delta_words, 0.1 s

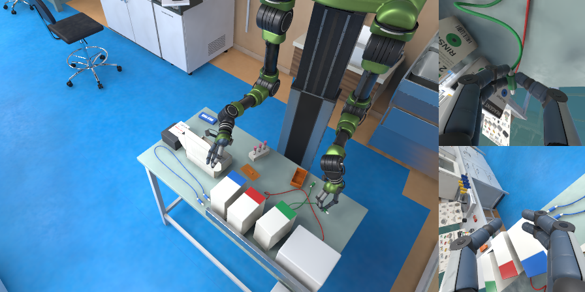R -33 1053 779, -40 63 -67, -26 62 74, 30, tips 0 -24 145, 12 24 147, -12 23 147. L 479 1243 667, -28 85 -44, 93 35 9, 7, tips 0 13 143, 12 -11 145, -12 -12 146. Base. Camera 2206, 0 77 64, 100 0 0

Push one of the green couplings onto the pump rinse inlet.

R right 0 open 1t500500500i500500500m500500500 L left 8 down 5 near 14 tipaway 2 cw 10 tipright 6 close 7t500477488i500518492m500519491 B500500500
